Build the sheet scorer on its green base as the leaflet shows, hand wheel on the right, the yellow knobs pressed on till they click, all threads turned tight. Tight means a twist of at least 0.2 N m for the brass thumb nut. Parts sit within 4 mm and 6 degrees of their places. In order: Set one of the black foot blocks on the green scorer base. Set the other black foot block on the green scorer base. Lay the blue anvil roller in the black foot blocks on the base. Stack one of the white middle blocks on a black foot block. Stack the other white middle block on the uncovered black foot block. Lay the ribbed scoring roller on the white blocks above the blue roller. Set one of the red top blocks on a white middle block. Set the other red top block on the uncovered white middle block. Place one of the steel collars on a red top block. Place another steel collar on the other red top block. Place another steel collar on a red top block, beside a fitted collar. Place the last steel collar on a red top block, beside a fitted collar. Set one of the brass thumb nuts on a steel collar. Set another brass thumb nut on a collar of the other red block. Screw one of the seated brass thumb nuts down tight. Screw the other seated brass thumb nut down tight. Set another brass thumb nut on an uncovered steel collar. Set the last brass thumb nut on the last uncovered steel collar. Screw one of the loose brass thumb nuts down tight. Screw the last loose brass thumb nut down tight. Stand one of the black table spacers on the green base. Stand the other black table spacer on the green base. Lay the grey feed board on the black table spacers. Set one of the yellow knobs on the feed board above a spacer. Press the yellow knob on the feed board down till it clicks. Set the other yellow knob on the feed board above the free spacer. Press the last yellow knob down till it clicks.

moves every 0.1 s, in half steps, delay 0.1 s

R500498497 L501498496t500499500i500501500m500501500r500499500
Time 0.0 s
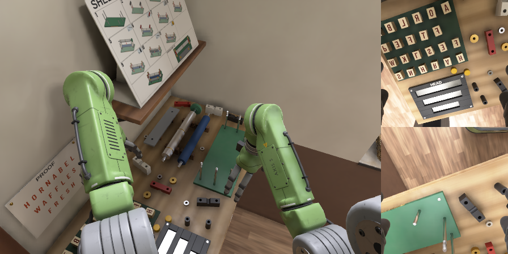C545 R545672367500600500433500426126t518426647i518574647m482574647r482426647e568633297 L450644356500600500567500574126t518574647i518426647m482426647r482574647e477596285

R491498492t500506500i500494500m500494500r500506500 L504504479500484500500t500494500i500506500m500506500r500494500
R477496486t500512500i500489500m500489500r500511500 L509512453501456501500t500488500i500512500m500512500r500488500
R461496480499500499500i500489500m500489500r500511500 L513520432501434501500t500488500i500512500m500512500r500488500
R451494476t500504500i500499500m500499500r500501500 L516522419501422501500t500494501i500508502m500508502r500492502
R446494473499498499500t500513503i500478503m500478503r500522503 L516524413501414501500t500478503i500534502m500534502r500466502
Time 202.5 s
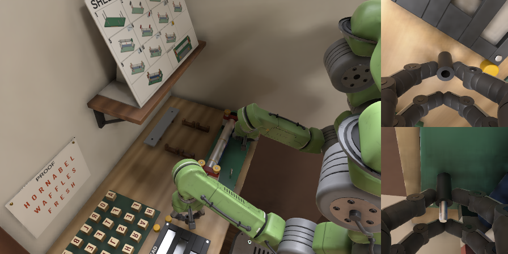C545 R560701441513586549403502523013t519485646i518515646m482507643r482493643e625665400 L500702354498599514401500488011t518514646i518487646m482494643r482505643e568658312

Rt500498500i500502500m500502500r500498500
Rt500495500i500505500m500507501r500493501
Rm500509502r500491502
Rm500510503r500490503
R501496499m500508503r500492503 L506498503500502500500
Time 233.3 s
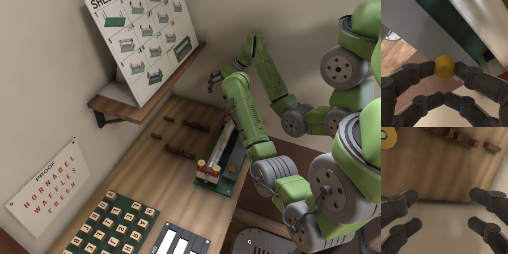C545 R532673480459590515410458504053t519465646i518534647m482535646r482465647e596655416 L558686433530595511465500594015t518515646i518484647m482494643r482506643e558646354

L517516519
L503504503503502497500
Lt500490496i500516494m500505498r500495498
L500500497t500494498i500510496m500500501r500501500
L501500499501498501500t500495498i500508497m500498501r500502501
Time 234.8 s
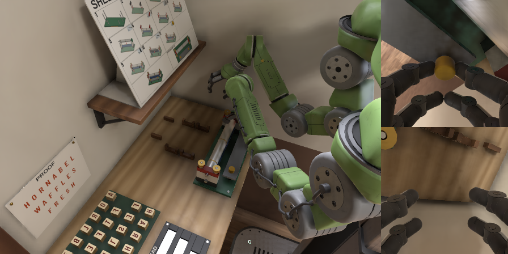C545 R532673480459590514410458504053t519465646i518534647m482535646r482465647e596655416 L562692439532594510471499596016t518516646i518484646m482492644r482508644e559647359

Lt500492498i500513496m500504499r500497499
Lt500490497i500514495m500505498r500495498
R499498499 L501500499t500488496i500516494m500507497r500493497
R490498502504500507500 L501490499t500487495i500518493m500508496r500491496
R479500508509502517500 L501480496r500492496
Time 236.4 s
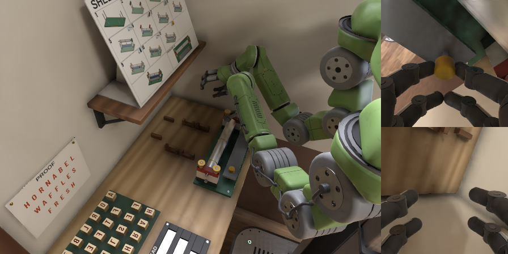C545 R523673484441577525421439499053t519465646i518534647m482535646r482465647e599662412 L563691439531595509471500596016t518516646i518484647m482492644r482507644e559646359

R501496496
hold
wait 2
L500500497499500499500
L501502499
L501504499
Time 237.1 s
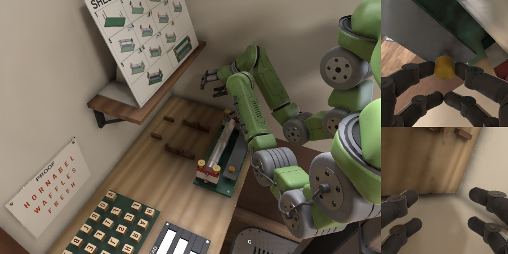C545 R523673483441577525421439499053t519465646i518534647m482535646r482465647e599662412 L563691439531595509471501596016t518516646i518484647m482492644r482507644e559645359

L500506497499500501500
L501508496
L503506497
L501502499
L500500497
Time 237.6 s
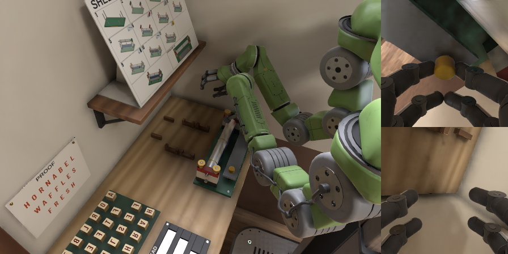C545 R523673483441577525421439499053t519465646i518534647m482535646r482465647e599662412 L563693439531595508471501596016t518516646i518484647m482492644r482507644e559646360

hold
hold
L501504499
L501508499t500496499i500507498
L500506497t500499499i500502499
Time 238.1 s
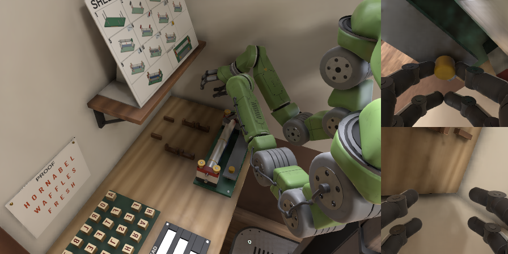C545 R523673483441577525421439499053t519465646i518534647m482535646r482465647e599662412 L563694439531595508471501596016t518516646i518484647m482492644r482507644e559646360

L500504497t500501500i500499500
Lt500501500m500498500r500502500
Lt500502500i500498500m500497500r500503500
Lt500503500i500497500m500496500r500504500
Lt500506500i500494500m500492501r500509501
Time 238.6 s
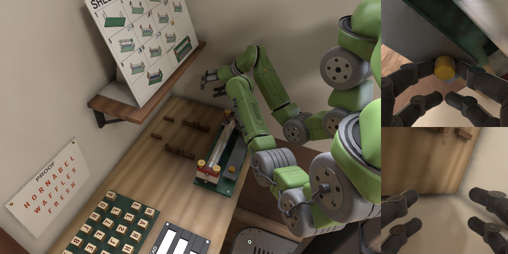C545 R523673483441577525421439499053t519465646i518534647m482535646r482465647e599662412 L563694439531595508471501596020t518518646i518482647m482490644r482509644e559646360

Lt500506500i500492500m500490502r500511502
Lt500505500m500490502r500511502
Lt500504500i500495499
L503490497i500498500m500495501
L503472497t500501500i500501500r500502501
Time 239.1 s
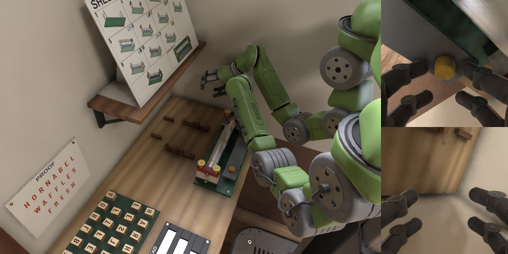C545 R523673483441577525421439499053t519465646i518534647m482535646r482465647e599662412 L563694439531595508471501596035t518525646i518474646m482479646r482521646e559646359

L500464497t500495500i500505500m500503500r500496500
L500476497t500489500i500510500m500510500r500490500
L503492497500500503500t500488500i500512500m500511500r500489500
Lt500490500i500510500m500504500r500496500
L503500497500500506500t500495500i500505500m500505500r500495500
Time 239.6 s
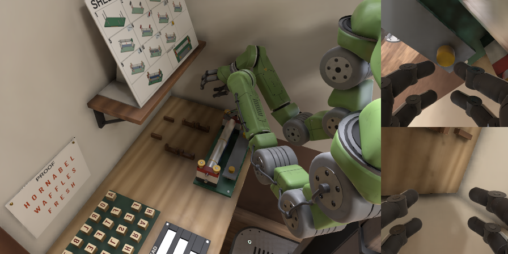C545 R523673483441577525421439499053t519465646i518534647m482535646r482465647e599662412 L563689439530595508471501596016t518515646i518484647m482486646r482514647e559644360

Lt500495500i500505500m500504500r500495500
L503500497500500503500t500495500i500505500r500495500
L501498499500500503500t500495500i500505500m500505500r500495500
L500498497500500503500t500495500i500505500m500505500r500495500
L501498496500500503500t500496500i500505500r500495500
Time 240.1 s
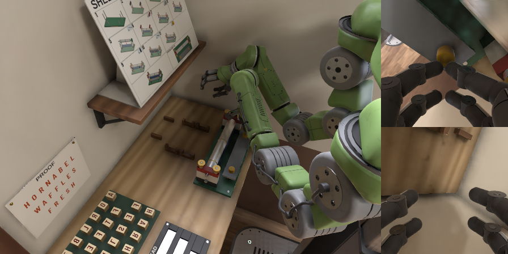C545 R523673483441577525421439499053t519465646i518534647m482535646r482465647e599662412 L563689439526596508471500596000t518507647i518491647m482491646r482508647e560644360

L503502497500500503500t500499500i500502500r500499500
L501506499t500491496i500513494m500512494r500488494
L501512499t500492496i500512494m500511495r500489495
L500516497t500489494i500517491m500516492r500484492
L501522496t500492496i500512494m500511495r500488494
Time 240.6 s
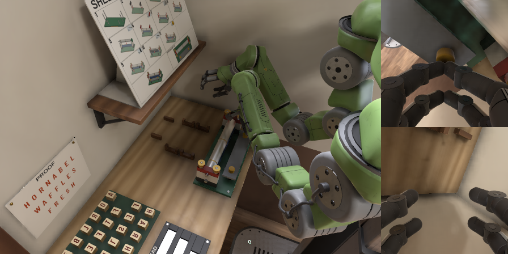C545 R523673483441577525421439499053t519465646i518534647m482535646r482465647e599662412 L563691439525597508471500596000t518505646i518494646m482494646r482505646e561645360

L501530496t500478487i500531480m500531480r500469480
L501532496t500467476i500545462m500545462r500455461
L500532494t500465473i500549457m500547457r500453456
L501526493i500548458
L501512493
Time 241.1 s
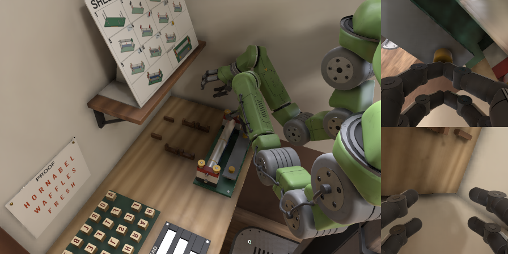C545 R523672483441577525421439498053t519465646i518534647m482535646r482465647e599662412 L563691440524597509471498596000t518503644i518494645m482495645r482504645e561645360

L501498493
L501486493
L501480493
L501484496
hold
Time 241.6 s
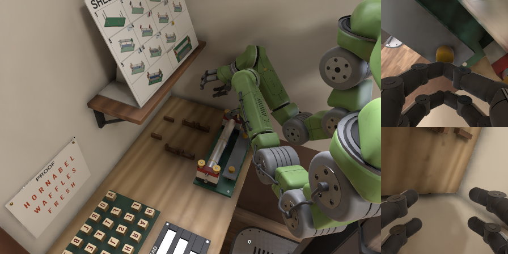C545 R523673484441577525421439499053t519465646i518534647m482535646r482465647e599662413 L563689439525597508471500596000t518503645i518494645m482495645r482504645e561645360

hold
hold
hold
L487486473501490499500t500467474i500547458m500545458r500455457
L472472448500480497500t500478483i500536471m500535471r500465470
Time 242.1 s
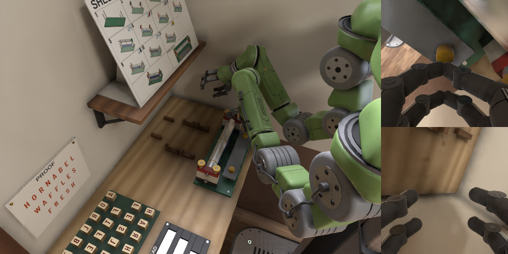C545 R523673484441577525421439499053t519465646i518534647m482535646r482465647e599662412 L563688439525596508470500595000t518503645i518494645m482495645r482504645e561644360

L460472426500474500500t500508498i500503495m500501494r500499494
L453480413501472501500t500537502i500467502m500466502r500535502
L451484409501470501500t500541502i500458503m500459502r500542502
L450482411501468501500t500533502i500461504r500538503
L451482412503468503500i500480500m500481500r500519500
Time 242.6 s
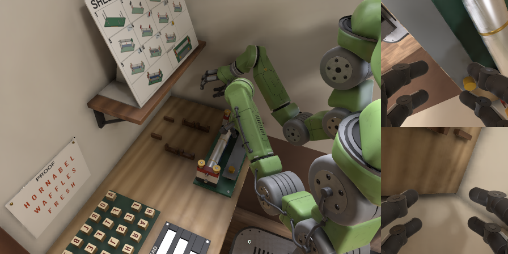C545 R523673483441577525421439498053t519465646i518534647m482535646r482465647e599662412 L551682418522596517446498584055t518538647i518467647m482466647r482533647e560649341

L450484411504468501500t500503500i500494499
L448484409504468498500m500499500r500501500
L450484408504468498500t500499500i500501500
L451488409503468497500m500501500
L450490411501468496500t500499500
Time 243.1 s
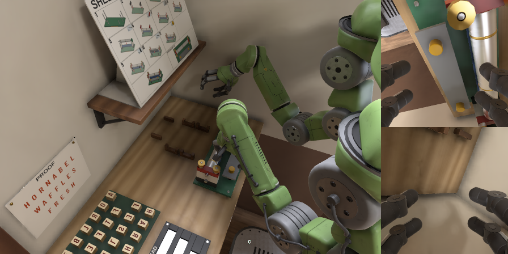C545 R523673483441577525421439499053t519465646i518534647m482535646r482465647e599662413 L537677394515595528423494564073t518545646i518456647m482455647r482544647e564653320

L450492411500470494500r500499500
L451496412498472493500t500499501i500501500m500501500
L459500425498476493500t500499500
L467500441497482494500
L482500466
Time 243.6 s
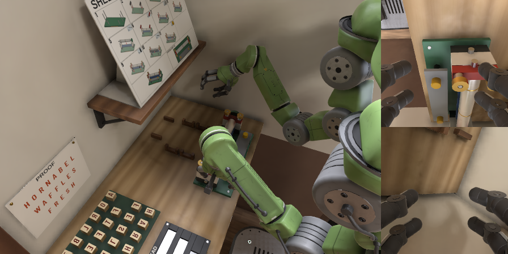C545 R523673483441577525421439499053t519465646i518534647m482535646r482465647e599662413 L525676371513594532409499542071t518543647i518457647m482456647r482544647e571651309

L495500487499498499500
hold
L501500499
hold
hold
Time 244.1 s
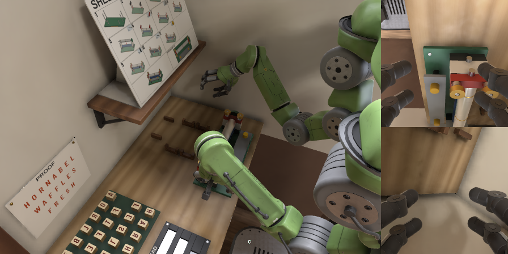C545 R523673483441577525421439499053t519465646i518534647m482535646r482465647e599662413 L523676369514594532408500540070t518543646i518457647m482456647r482544647e572650309

hold
hold
hold
hold
hold
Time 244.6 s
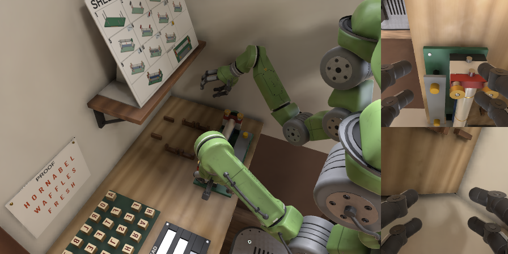C545 R523673483441577525421439499053t519465646i518534647m482535646r482465647e599662413 L523676369514594532408500540070t518543646i518457647m482456647r482544647e572650309

done
